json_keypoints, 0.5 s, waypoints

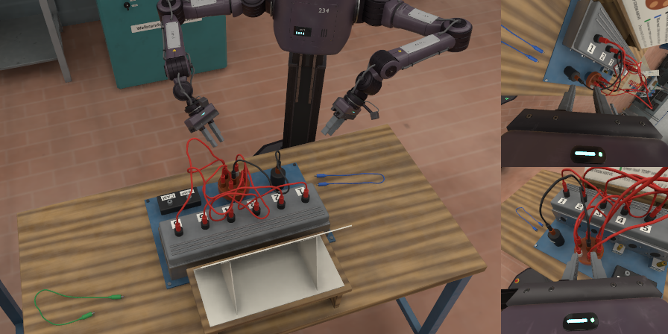R 543 -293 225, 41 60 -69, 83 -56 0, 23. L 506 83 284, 36 -53 -77, 62 -48 62, 34. Base. Camera 1816 -38 1590, -65 -7 -76, -12 99 1
{"right": {"points": [494.8, -364.8, 308.0, 525.7, -280.9, 225.2, 561.3, -304.9, 225.2]}, "left": {"points": [463.0, 146.4, 377.0, 522.4, 70.3, 300.8, 489.1, 96.3, 267.8]}, "base": [0.0, 0.0, 0.000]}

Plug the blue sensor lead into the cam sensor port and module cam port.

{"right": {"points": [494.9, -365.2, 307.9, 526.0, -281.4, 225.1, 561.2, -305.1, 225.2]}, "left": {"points": [449.6, 158.1, 266.3, 499.5, 98.1, 171.3, 447.7, 101.1, 157.4]}, "base": [0.3, -0.2, 0.000]}
